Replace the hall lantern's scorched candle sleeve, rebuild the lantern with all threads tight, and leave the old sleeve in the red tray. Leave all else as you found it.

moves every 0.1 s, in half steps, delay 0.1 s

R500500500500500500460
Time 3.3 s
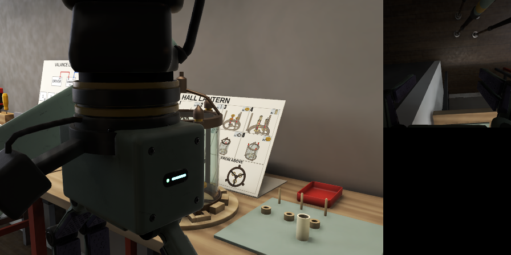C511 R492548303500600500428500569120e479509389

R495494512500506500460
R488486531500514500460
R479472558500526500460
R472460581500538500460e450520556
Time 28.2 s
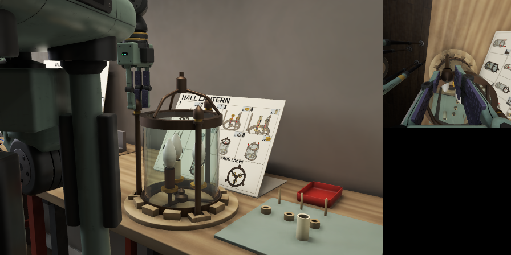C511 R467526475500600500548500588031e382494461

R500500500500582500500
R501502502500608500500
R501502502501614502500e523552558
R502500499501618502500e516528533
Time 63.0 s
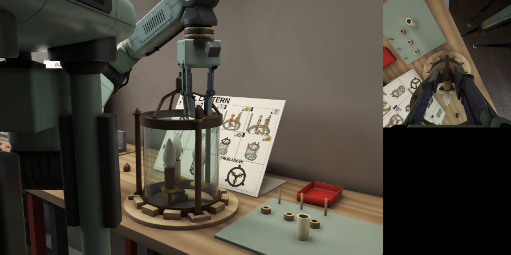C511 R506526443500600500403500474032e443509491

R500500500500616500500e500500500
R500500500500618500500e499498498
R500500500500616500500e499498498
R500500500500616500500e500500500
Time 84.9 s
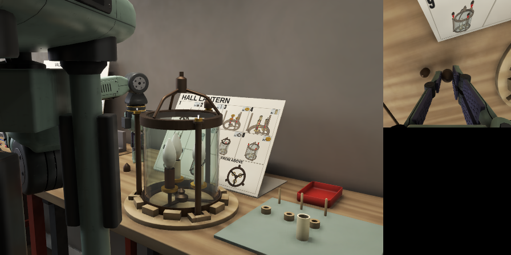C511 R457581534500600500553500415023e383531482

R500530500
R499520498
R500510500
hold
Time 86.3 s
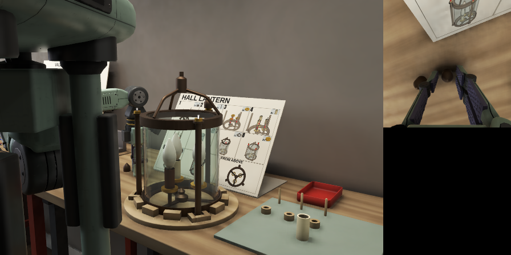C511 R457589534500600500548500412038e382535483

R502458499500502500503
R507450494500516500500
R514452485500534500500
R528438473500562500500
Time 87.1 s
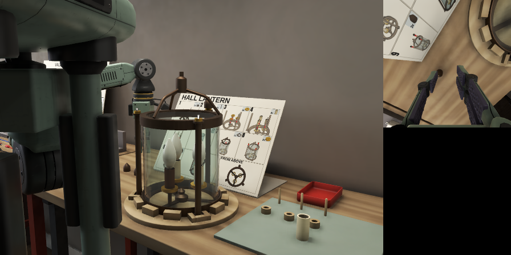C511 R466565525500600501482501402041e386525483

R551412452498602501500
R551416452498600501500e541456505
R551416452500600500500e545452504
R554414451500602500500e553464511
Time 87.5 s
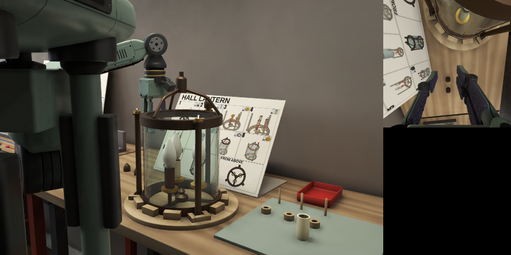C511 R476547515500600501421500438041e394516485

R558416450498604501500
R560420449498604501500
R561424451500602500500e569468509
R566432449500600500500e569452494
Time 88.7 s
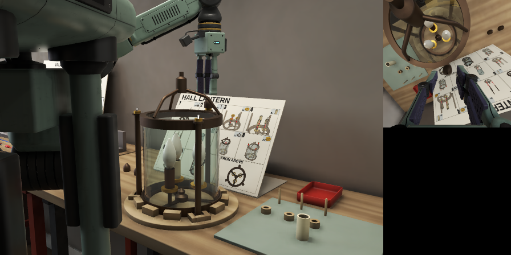C511 R514518493500600500458500591041e434499486

hold
R500522500500504500492
R500542500500506500500
R499544502500504500500
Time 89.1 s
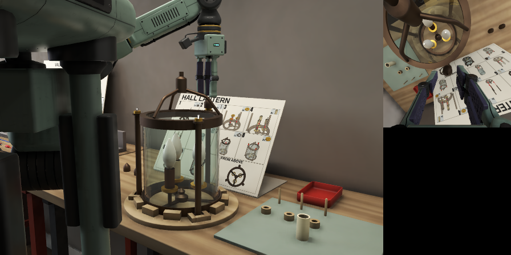C511 R514521493500600500459500591040e434500487

R501532502500502500500
R500516500
hold
hold
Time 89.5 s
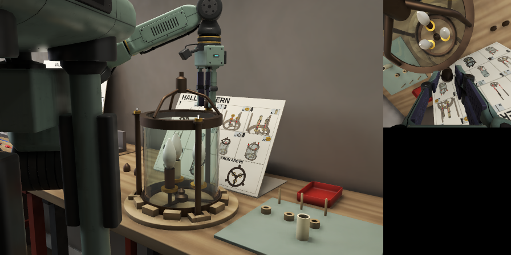C511 R514527493500600500461500592033e432504489

R500500500500500500486
hold
hold
hold
hold
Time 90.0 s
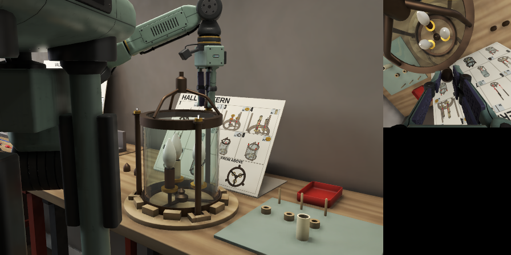C511 R514527493500600500461500592024e432504489

hold
R500500500500500500495
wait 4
R500500500500454500500
R500500500500406500500
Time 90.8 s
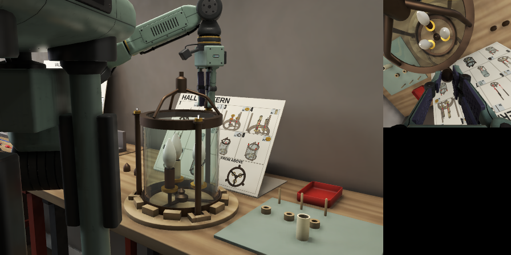C511 R514527493500600500461500592023e432504489

R498500501500384500500e488470481
R498500501500384500500e492480488
R498500501500384500500e498496499
R500500500500382500500e501506504
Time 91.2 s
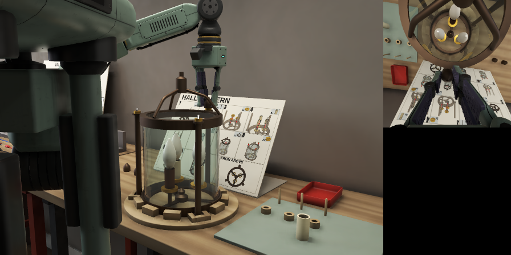C511 R514527493500600500409500542023e430499486

R500500500500382500500e500502500
R500500500500384500500e500504500
R500500500500382500500e498498499
R500500500499382498500e498500501
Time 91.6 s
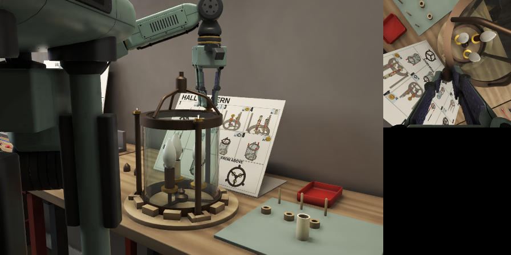C511 R514527493500600500408500461023e431499486

R500500500499382498500e496500501
R500500500500382500500e497498497
R500500500500384500500e498502501
R500500500500382500500e501506504
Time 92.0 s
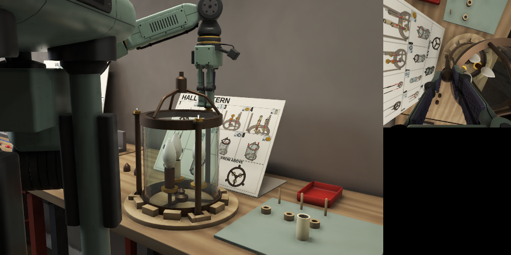C511 R514527493500600500467500406023e430499486

R500500500500382500500e498500501
R500500500500382500500e500502500
R500500500500384500500e498498499
R500500500500386500500e499498498
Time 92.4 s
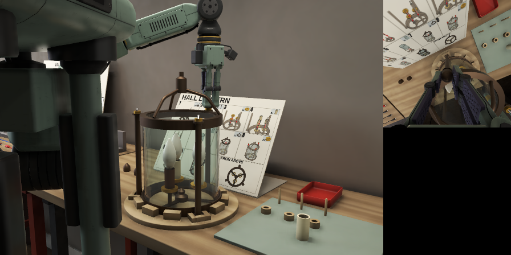C511 R514527493500600500550500413023e430499486

R500500500500382500500e500500500
R500500500500382500500e499498498
R500500500500382500500e500500500
R500500500500386500500e501506504
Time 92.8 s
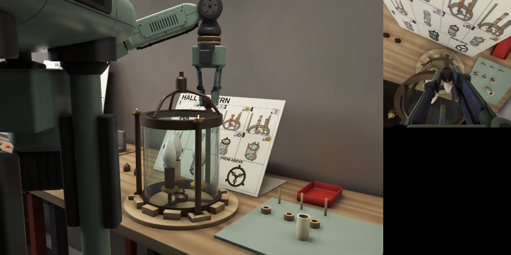C511 R514527493500600500598500479023e430499486

R500500500500384500500e500500500
R500500500500384500500e501500502
R500500500500384500500e496490495
R500500500500392500500
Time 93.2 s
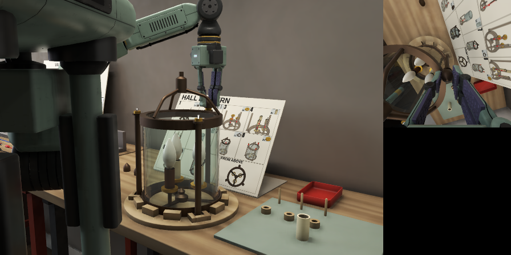C511 R514527493500600500582500558023e430499486

R500500500500428500500
R500500500500470500500
hold
hold
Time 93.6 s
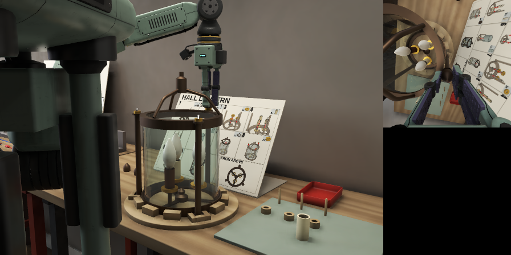C511 R514527493501600500542500591023e429495483

R500500500501500502510
R500500500501500502508
hold
hold
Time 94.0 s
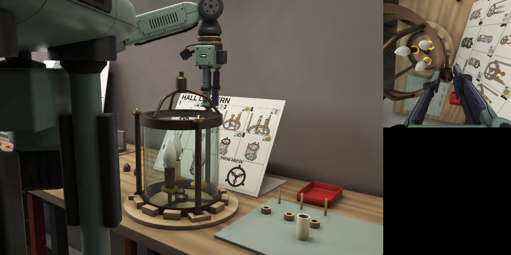C511 R514527493500600500541500591031e429495483

R498500501500508500500
R500500500500548500500
R500500500500590500500e510540526
R501500502500610500500
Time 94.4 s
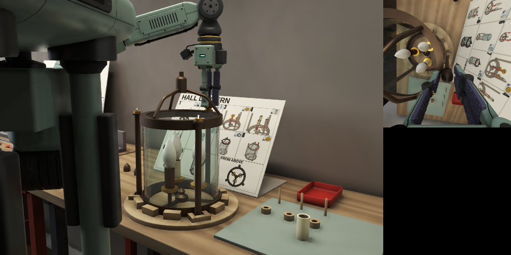C511 R514527493500600500553500585031e430496484

R500502500500618500500
R500500500500618500500
R500500500500618500500
R500500500500616500500e509518510
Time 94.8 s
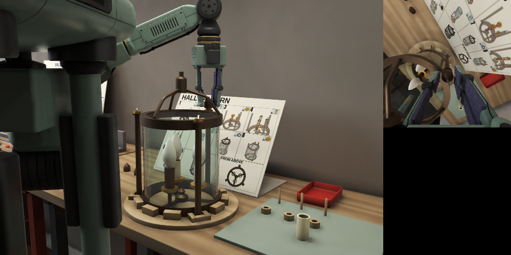C511 R514527493500600500598500519031e433505490

R500502500501618502500e502504501
R499500498501618502500e501496498
R502500499500616500500e502498499
R502500499500616500500e500500500
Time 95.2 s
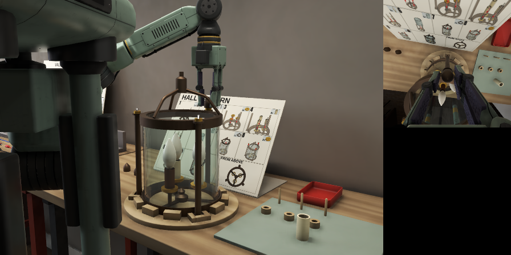C511 R514527493500600500580500440031e434507491

R500500500500618500500e498500501
R500500500500620500500e498500501
R500500500500614500500e500500500
R500500500500616500500e500500500
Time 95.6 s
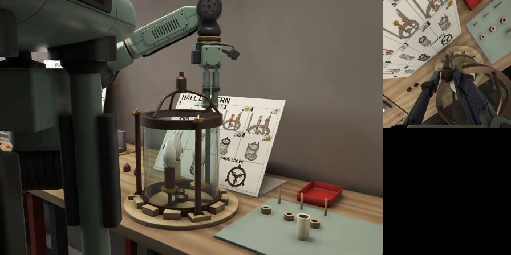C511 R514527493500600500509500400031e434507491

R500500500500618500500e498500499
R500500500500616500500e500500500
R500500500500616500500e500500500
R500500500500616500500e500500500
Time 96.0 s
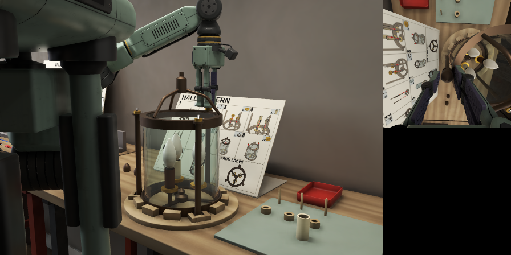C511 R514527493500600500432500427031e434507491

R500500500500618500500e500500500
R500500500500618500500e500500500
R500500500500618500500e500498500
R500500500500616500500e502498499
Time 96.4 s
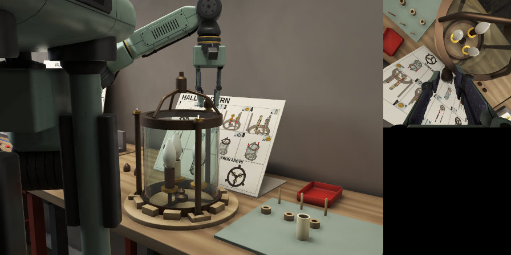C511 R514527493500600500400500502031e434507491

R500500500500614500500e502500499
R500500500500616500500e502500499
R500500500500610500500e500498500
R500500500502572499500
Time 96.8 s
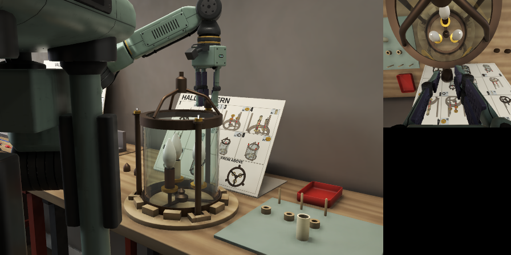C511 R514527493500600500434500575031e434508491

R500500500
hold
hold
R500500500500500500488
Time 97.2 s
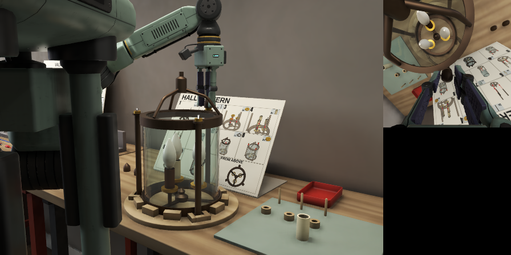C511 R514527493501600500460500592031e434508491

hold
hold
hold
hold
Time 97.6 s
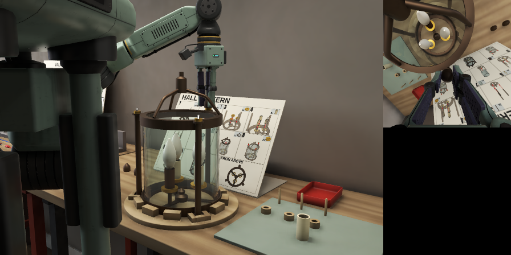C511 R514527493501600500461500592023e434508491

hold
R500500500500474500495
R500500500500430500500
R500500500498396501500
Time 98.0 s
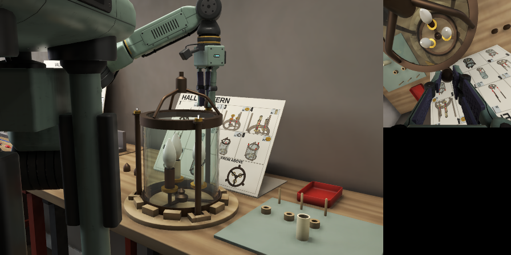C511 R514527493501600500449500586023e433507491

R500500500498386501500e484456473
R500500500500384500500e487464477
R500500500500382500500e492480486
R500500500500384500500e498498499
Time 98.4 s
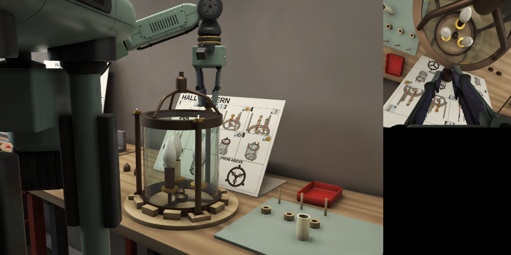C511 R514527493500600500402500522023e431500486

R500500500500384500500e498498499
R500500500500384500500e498500501
R500500500500382500500e498500499
R500500500500382500500e498502501
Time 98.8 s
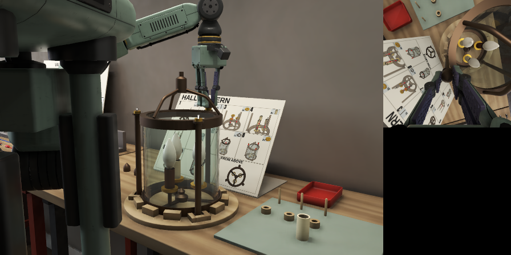C511 R514527493500600500419500442023e430499486

R500500500500384500500e499506502
R500500500500382500500e499504502
R500500500500384500500e498498499
R500500500502384499500e498500501
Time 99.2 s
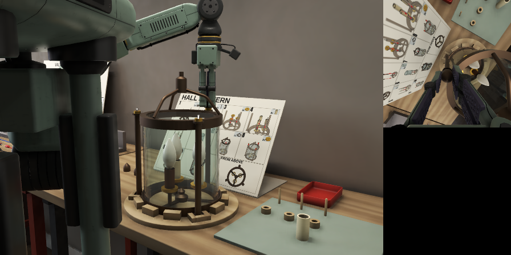C511 R514527493500600500488500401023e431499486

R500500500502380499500e497498497
R500500500500382500500e498500499
R500500500500382500500e498498499
R500500500502384499500e498500501
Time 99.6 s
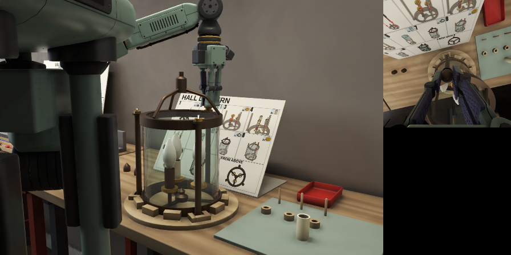C511 R514527493500600500566500425023e430499486

R500500500502382499500e501504502
R500500500500382500500e501502502
R500500500500384500500e499498498
R500500500500384500500e502500499
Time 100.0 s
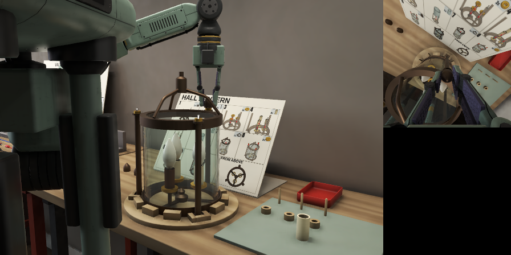C511 R514527493500600500600500498023e430499486

R500500500500380500500e499496496
R500500500500382500500e500498500
R500500500500384500500
R500500500500408500500e494480487
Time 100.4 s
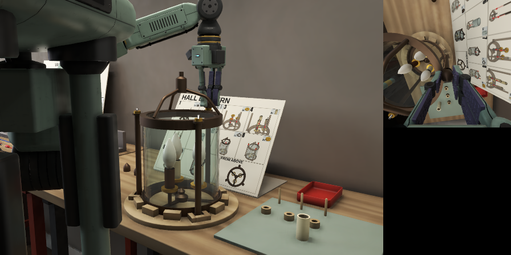C511 R514527493500600500567499574023e430499486

R500500500500454500500
hold
hold
R500500500500500500510
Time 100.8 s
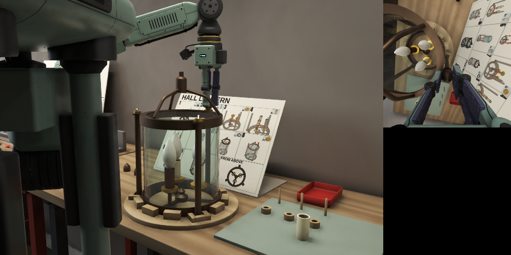C511 R514527493500600500542499591023e429496484

R500500500500500500508
hold
hold
R500500500500508500500
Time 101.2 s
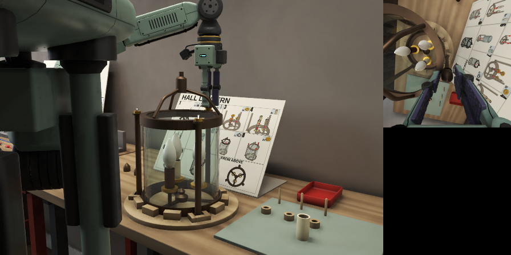C511 R514527493500600500542499591031e429496484

R500500500500546500500
R500500500500590500500
R500500500500614500500
R500500500501616502500e522544527
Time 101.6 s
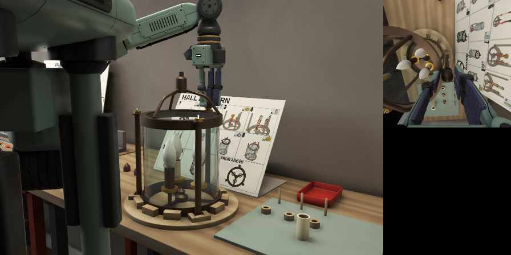C511 R514527493501600500576499566031e430499486

R500500500501616502500
R500500500500616500500e515528514
R500500500500618500500e506510505
R500500500500618500500e502502501
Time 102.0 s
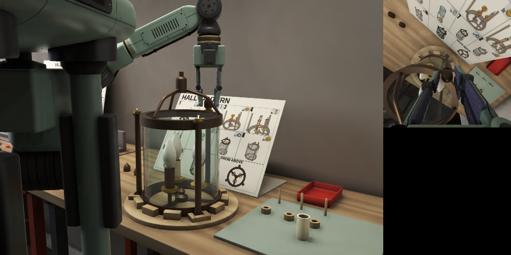C511 R514527493501600500599499489031e434507491

R500500500500618500500e502500501
R500500500500616500500e500500500
R500500500500616500500e500498500
R500500500500618500500e500498500
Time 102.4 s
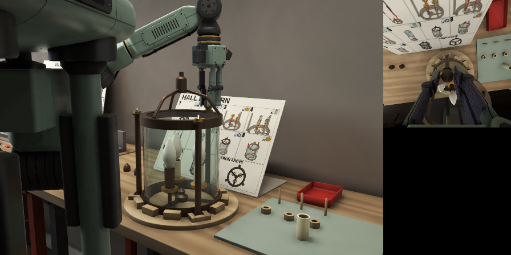C511 R514527493500600500558500419031e434507491

R500500500500618500500e500498500
R500502500500614500500e500500500
R500500500500616500500e500500500
R500500500502618499500e500500500
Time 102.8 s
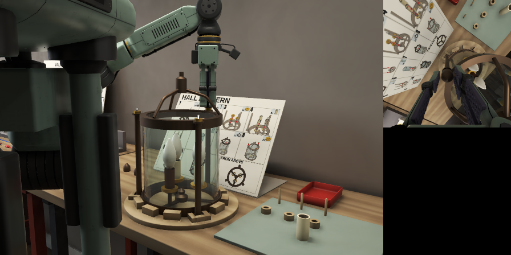C511 R514527493500600500478500403031e434507491

R500500500500616500500e499500498
R500500500500616500500e500500500
R500500500500616500500e500500500
R500500500500618500500e500500500
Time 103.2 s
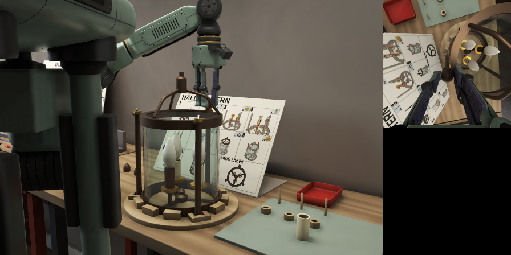C511 R514527493500600500413500451031e434507491

R500500500500616500500e500500500
R500498500500614500500e500498500
R500500500500618500500e500498500
R500500500500616500500e500500500
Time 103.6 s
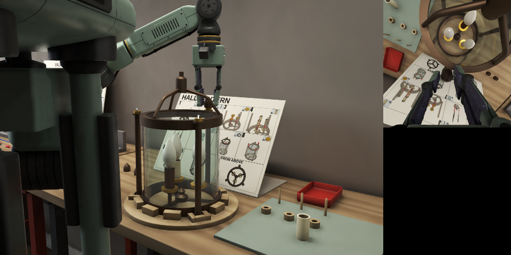C511 R514526493500600500405500532031e434507491

R500500500500616500500e502500499
R500500500500610500500e502500499
R500500500500572500500
hold
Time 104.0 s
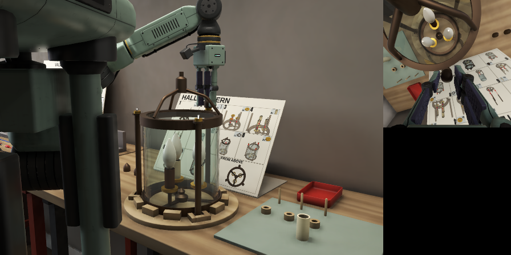C511 R514527493500600500456500590031e434507491

hold
hold
R500500500502500499488
hold
R500500500500500500500
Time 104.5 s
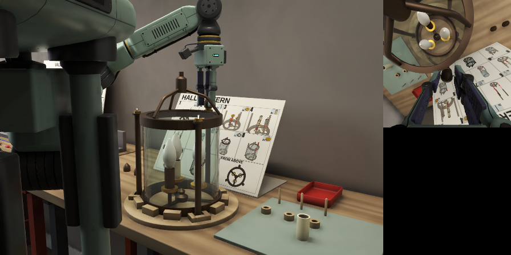C511 R514527493500600500461500592030e434508491

R500500500
hold
hold
R500500500500474500495
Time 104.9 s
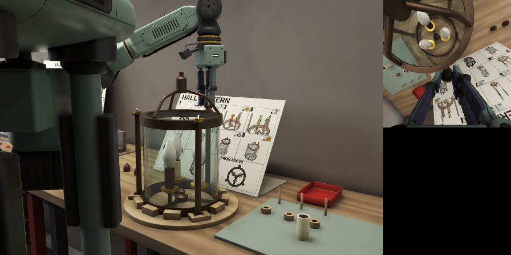C511 R514527493500600500461500592023e434508491

R500500500500430500500
R500500500500396500500e483460478
R500500500500384500500
R500500500500384500500e486466479
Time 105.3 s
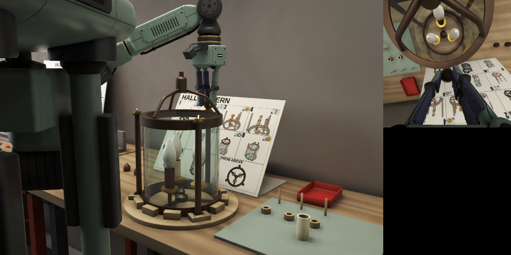C511 R514527493500600500426500568023e432503489

R500500500500386500500e492482488
R498500501500382500500e499498498
R498500501500384500500e499498498
R500500500500380500500e500500500
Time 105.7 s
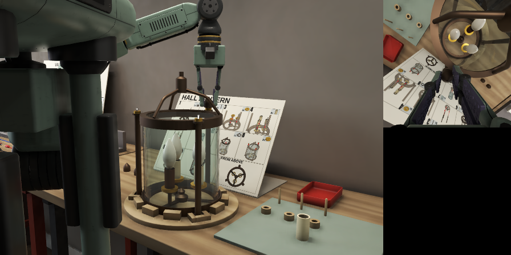C511 R514527493500600500400500492023e430499486

R500500500500382500500e501506504
R500500500500382500500e501502502
R498500501500384500500e498502501
R498500501500382500500e498500499
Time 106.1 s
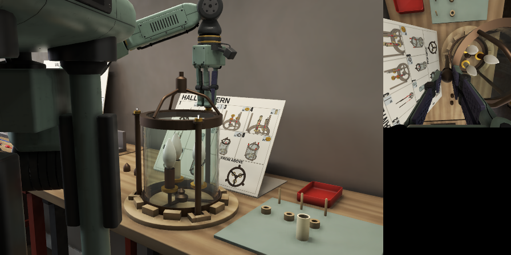C511 R514526493500600500440500420023e431499486

R498500501500384500500e498498499
R500500500500382500500e498500501
R500500500500382500500e497496497
R500500500500382500500e499500498
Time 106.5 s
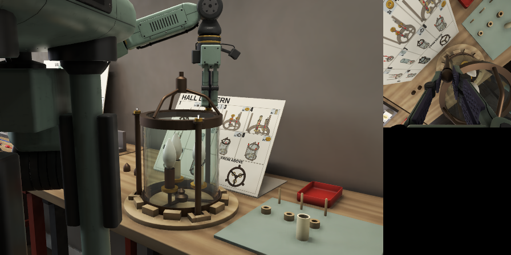C511 R514526493500600500519500402023e430499486

R500500500500382500500e501506504
R500500500500384500500e501502502
R500500500500384500500e500500500
R500500500500382500500e500500500
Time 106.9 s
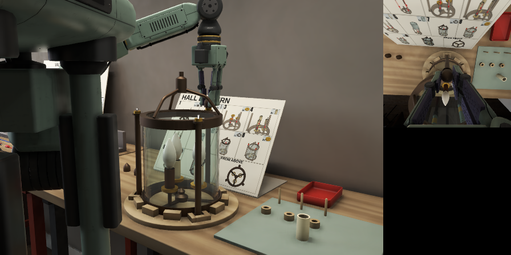C511 R514526493500600500586500449023e430499486

R500500500500382500500e499498498
R500500500500382500500e500500500
R500500500500382500500e497496497
R500500500500384500500e500498500
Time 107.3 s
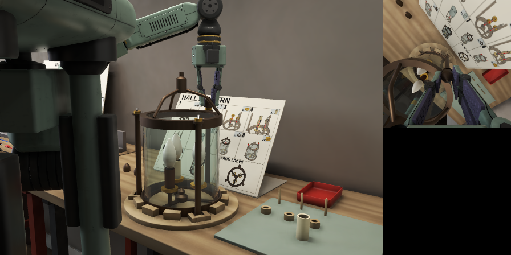C511 R514526493500600500595500530023e430499486

R500500500500384500500e495488491
R500500500500410500500
R500500500500450500500
hold
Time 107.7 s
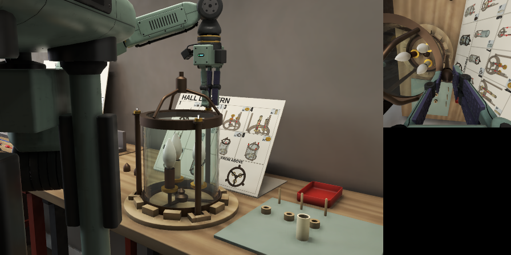C511 R514526493500600500548500588023e430496484

hold
hold
R500500500500500500510
R500500500500500500508
